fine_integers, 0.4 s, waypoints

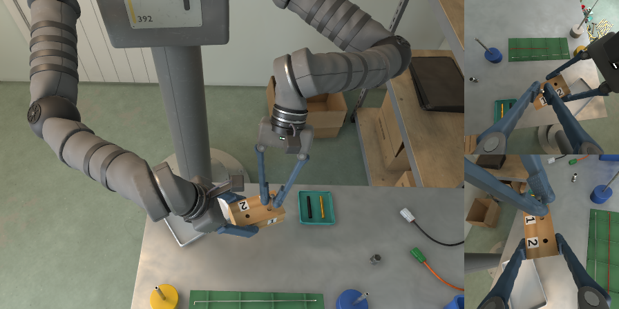R 564 164 101, -16 58 -80, 96 27 1, 59. L 560 220 169, 52 -16 -84, -30 -95 0, 7. Camera 886 121 819, -56 3 -83, 6 100 0
56435,16389,10118,-15549,-20634,-5263,5880,55966,21997,16944,28997,-4509,8526,700

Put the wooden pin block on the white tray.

56428,16381,10162,-15539,-20617,-5277,4500,55782,21998,16634,28933,-4524,8789,0
